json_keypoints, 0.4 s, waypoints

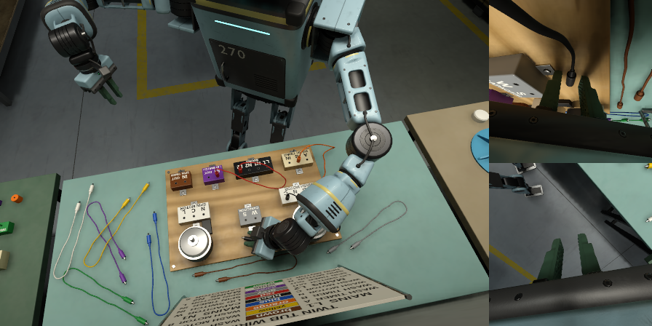R 379 -339 238, 0 15 -99, 100 1 0, 23. L 576 212 17, 6 -56 -83, 100 9 0, 25. Base. Camera 763 323 916, -42 -23 -88, -41 91 -5
{"right": {"points": [379.4, -356.7, 356.5, 357.9, -338.9, 237.9, 400.5, -338.3, 237.9]}, "left": {"points": [568.7, 279.5, 116.1, 598.0, 214.6, 16.9, 553.0, 210.4, 16.7]}, "base": [0.0, 0.0, 0.000]}

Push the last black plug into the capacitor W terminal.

{"right": {"points": [379.7, -356.7, 356.8, 358.2, -338.8, 238.1, 400.7, -338.2, 238.1]}, "left": {"points": [567.9, 279.5, 113.9, 584.9, 213.5, 14.6, 564.6, 211.6, 14.5]}}
